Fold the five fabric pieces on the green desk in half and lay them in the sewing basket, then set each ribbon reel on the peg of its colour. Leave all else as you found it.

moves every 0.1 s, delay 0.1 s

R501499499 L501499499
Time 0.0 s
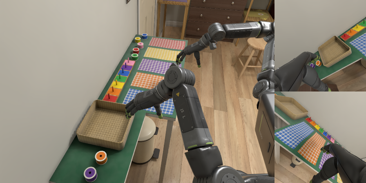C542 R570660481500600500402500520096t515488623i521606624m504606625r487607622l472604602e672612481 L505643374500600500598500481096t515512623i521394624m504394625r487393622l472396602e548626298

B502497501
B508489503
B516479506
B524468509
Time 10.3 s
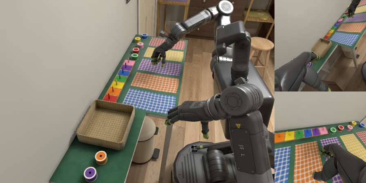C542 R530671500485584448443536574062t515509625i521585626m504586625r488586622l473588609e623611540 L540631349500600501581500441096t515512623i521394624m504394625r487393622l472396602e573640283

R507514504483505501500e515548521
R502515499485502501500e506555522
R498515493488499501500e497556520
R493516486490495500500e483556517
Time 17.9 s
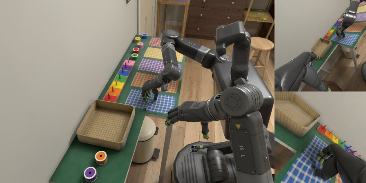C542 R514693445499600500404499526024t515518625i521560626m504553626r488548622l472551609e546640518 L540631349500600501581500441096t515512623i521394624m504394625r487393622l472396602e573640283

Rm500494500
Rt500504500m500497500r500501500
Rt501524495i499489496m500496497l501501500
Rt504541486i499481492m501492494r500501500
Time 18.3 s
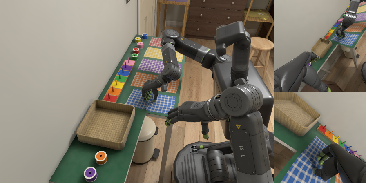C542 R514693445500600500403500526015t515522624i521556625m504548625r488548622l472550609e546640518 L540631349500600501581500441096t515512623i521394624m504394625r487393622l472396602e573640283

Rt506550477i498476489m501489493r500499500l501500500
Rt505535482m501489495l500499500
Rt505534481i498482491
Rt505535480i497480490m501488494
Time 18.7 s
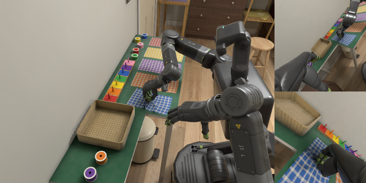C542 R514693445500600500403500526000t516539621i521551623m504546624r488547622l473549609e546640518 L540631349500600501581500441096t515512623i521394624m504394625r487393622l472396602e573640283

Rt505535480i497478490
Rt505536479i498477489
hold
Rt506537479i497477488
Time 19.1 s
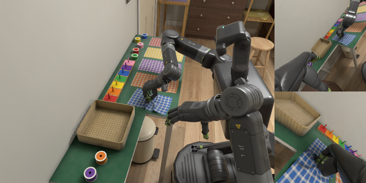C542 R514693445500600500403500526000t515538622i521549625m504545624r488547622l473549609e546640518 L540631348500600501581500441096t515512623i521394624m504394625r487393622l472396602e573640283

Rt506538478
Ri497476488
Ri497476487
Rt506539477i497476487
Ri497476487
hold
R502501501i497475486
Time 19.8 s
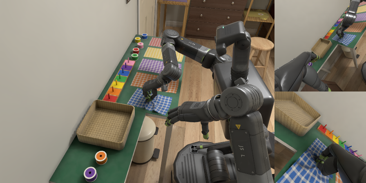C542 R514693445500600500404500526000t515539622i521549625m504546625r488547622l473549609e546640518 L540631349500600501581500441096t515512623i521394624m504394625r487393622l472396602e573640283

R502499501
R501497501
R501494501
R501491501
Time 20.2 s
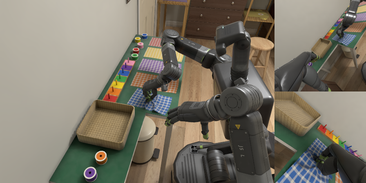C542 R514693445500600500403500526000t515539623i521549625m504546625r488547622l473549609e546640518 L539631349500600501581500441096t515512623i521394624m504394625r487393622l472396602e573640283

R502488501
R501485501
R501483501
R500481501
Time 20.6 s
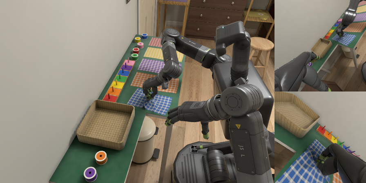C542 R514688445500600500403500526000t515539623i521549625m504546625r488547622l473549609e547637518 L540631349500600501581500441096t515512623i521394624m504394625r487393622l472396602e573640283

R501480500
R501480500
R501481500
R501484501
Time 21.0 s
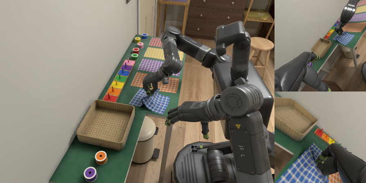C542 R514681445500600500403500526000t515539623i521549625m504546625r488547622l473549609e547634518 L540631349500600501581500441096t515512623i521394624m504394625r487393622l472396602e573640283

R501486501
R501491501
R501495501
Re501497500
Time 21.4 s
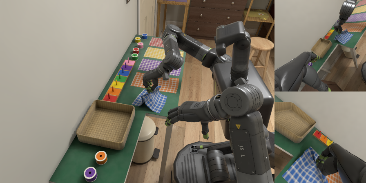C542 R514676445500600500403500526000t515539623i521549625m504546625r488547622l473549609e548632518 L540631349500600501581500441096t515512623i521394624m504394625r487393622l472396602e573640283

hold
hold
R501496501500499500500
R500492501500498500500
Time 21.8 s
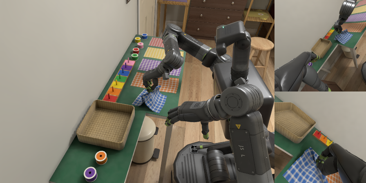C542 R514676445500600500403500526000t515539623i521549625m504546625r488547622l473549609e548631518 L540631349500600501581500441096t515512623i521394624m504394625r487393622l472396602e573639283

R500486500500496500500
R500483500500495500500
R500480500500494500500
R499479500499493500500
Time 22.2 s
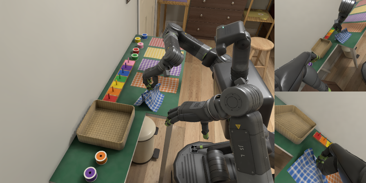C542 R514671445500600500402500521000t515539623i521549625m504546625r488547622l473549609e549629519 L540631349500600501581500441096t515512623i521394624m504394625r487393622l472396602e573639283

R500478500499493500500
R500478501500493500500
R500478501500493501500
R499478500500492501500e506492502
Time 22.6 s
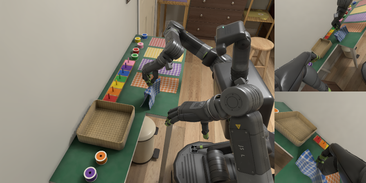C542 R513662445501600500401501511000t515539622i521549625m504546625r488547622l473549609e551627520 L540631349500600501581500441096t515512623i521394624m504394625r487393622l472396602e573639283

R499478500500493500500e506491503
R499478500500493500500
R500480500500494500500
R500482500500494500500
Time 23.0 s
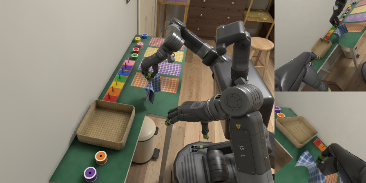C542 R513654445500600500400500501000t515539622i521549625m504546625r488547622l473549609e553624520 L540631349500600501581500441096t515512623i521394624m504394625r487393622l472396602e573639283

R500485501500495500500
R501488501499496500500
R501493501
hold
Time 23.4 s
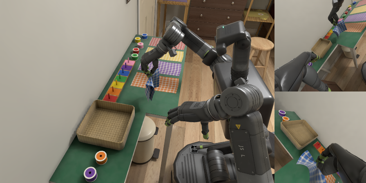C542 R512649445501600500400501495000t515539622i521549625m504546625r488547622l473549609e554623521 L540631349500600501581500441096t515512623i521394624m504394625r487393622l472396602e573639283

hold
hold
hold
hold
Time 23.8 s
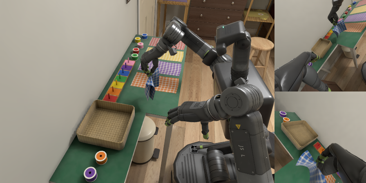C542 R512648445501600500400501495000t515539622i521549625m504546625r488547622l473549609e554623520 L540631349500600501581500441096t515512623i521394624m504394625r487393622l472396602e573639283

hold
hold
hold
hold
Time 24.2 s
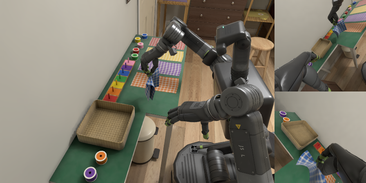C542 R512649445501600500400501495000t515539622i521549625m504546625r488547622l473549609e554623520 L540631349500600501581500441096t515512623i521394624m504394625r487393622l472396602e573639283

hold
hold
hold
R497496497500499500500
R492493492500498500500
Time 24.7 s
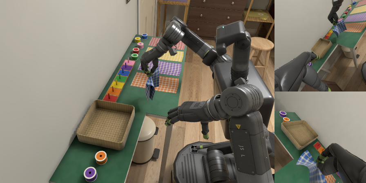C542 R512648444501600500400501495000t515539622i521549625m504546625r488547622l473549609e554623520 L540631349500600501581500441096t515512623i521394624m504394625r487393622l472396602e573639283

R487489486500497501500
R484488483500496501500
R481488479500496500500
R478489476500496500500
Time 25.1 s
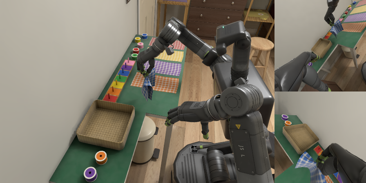C542 R505644437501600500401501490000t515539622i521549625m504546625r488547622l473549609e549621513 L540631349500600501581500441096t515512623i521394624m504394625r487393622l472396602e573639283

R478492474500496501500
R478495473500495502500m502488493e487495473
R479498472500495502500e488496473
R479498472500496502500
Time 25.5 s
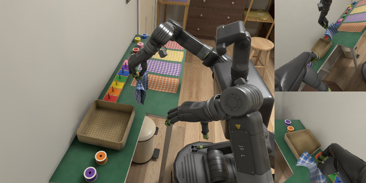C542 R497642428500600500401500485000t515539622i521549625m503546625r488547622l473549609e545619505 L540631349500600501581500441096t515512623i521394624m504394625r487393622l472396602e573639283

R479499472500496502500
R478499472500496502500
R479500472500496502500
R479499471500496502500
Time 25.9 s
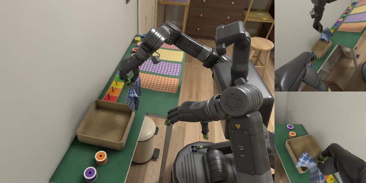C542 R488642416498600501402499479000t515539622i521549625m503546625r488547622l473549609e540619494 L540631349500600501581500441096t515512623i521394624m504394625r487393622l472396602e573639283

R479498472500496502500
R479499472500496501500
R479500472500495502500
R480503473500495502500e496503468
